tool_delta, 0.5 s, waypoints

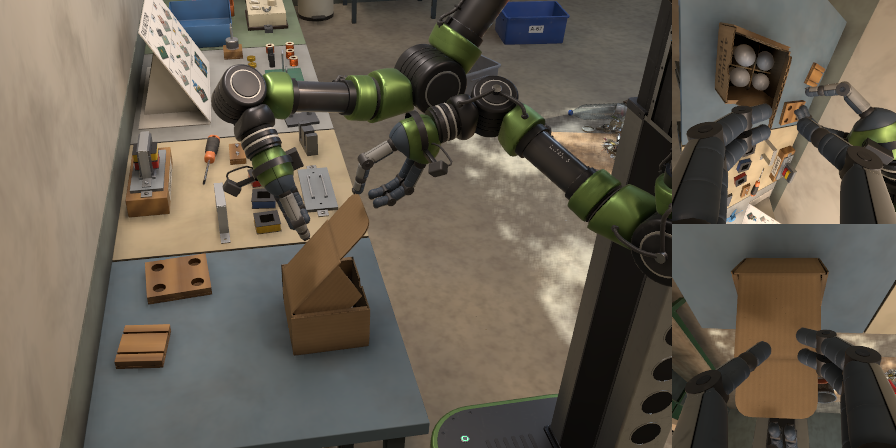R -63 699 998, 33 94 2, -25 6 97, 25, tips 0 -22 145, 12 20 147, -12 21 146. L 52 641 1011, -64 76 -11, -70 -63 -33, 25, tips 0 22 145, 12 -20 147, -12 -20 147. Base. Camera 1734, 0 57 82, 100 1 0

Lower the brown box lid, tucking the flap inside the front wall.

R494490511497483512499t500499500i500501500m500500500 L501499500500500499501t500501500i500500500m500500500 B500500500
